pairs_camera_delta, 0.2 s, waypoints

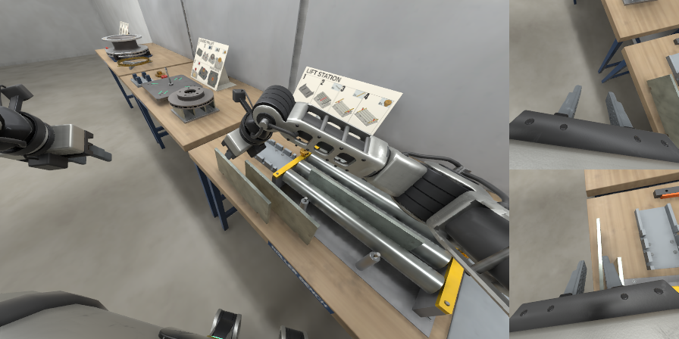R -56 -50 477, -43 26 86, 69 -52 50, 30. L -386 -28 405, -10 20 97, 98 -14 13, 46. Base. Head 11 46. Camera 503, 0 -70 -72

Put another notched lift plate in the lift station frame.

R: position x=+6 y=+24 z=+28 rotation rx=+0.2 ry=+5.5 rz=+6.2 | L: position x=+0 y=+0 z=+0 rotation rx=+0.0 ry=+0.4 rz=+0.3 | base forward=+0 left=+0 turn_left=+0.0
